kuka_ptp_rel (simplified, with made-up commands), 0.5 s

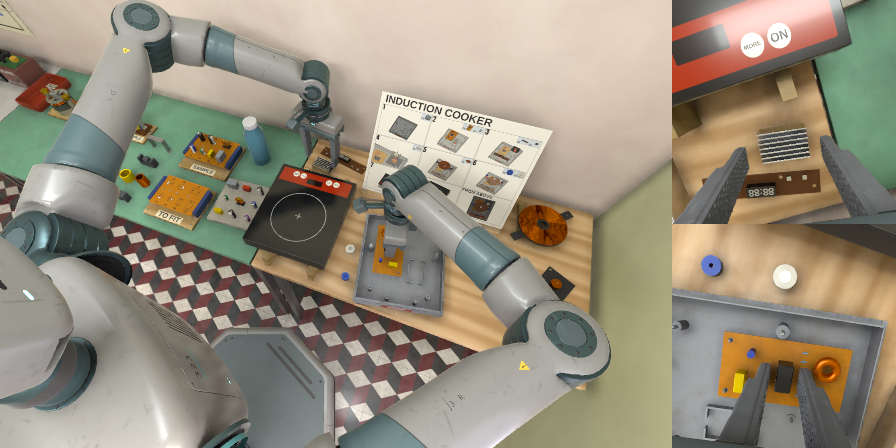R joints 87 22 -97 101 -94 82 -46, 578 -47 35, 0 0 -100, 82 57 0, 29. L joints 105 39 -122 93 101 -67 63, 650 277 56, 0 0 -100, -25 97 0, 77. Torso joints 532. Base. Camera 236 -230 828, 32 36 -87, 71 -71 -3

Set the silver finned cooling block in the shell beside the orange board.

L: PTP_REL {A1 -2.57, A2 -0.36, A3 -0.26, A4 -0.87, A5 -1.56, A6 1.87, A7 0.64}
